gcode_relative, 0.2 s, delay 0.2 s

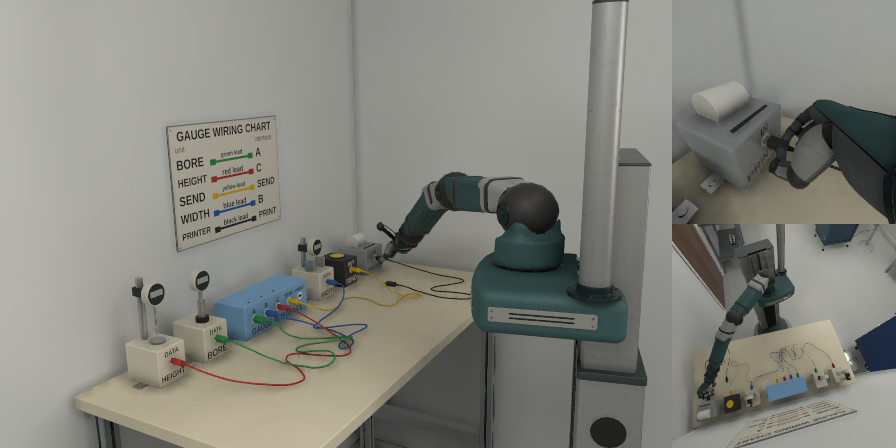R 542 -693 40, 65 -14 -75, -12 -99 8, 4, tips 18 33 107, 18 59 109, 6 45 62. Base. Camera 9 1314 626, 32 -92 -22, -95 -32 -3

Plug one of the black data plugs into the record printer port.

G91 G1 X5.0 Y-2.4 Z1.0 A0.0 B0.0 C0.0 S0.0
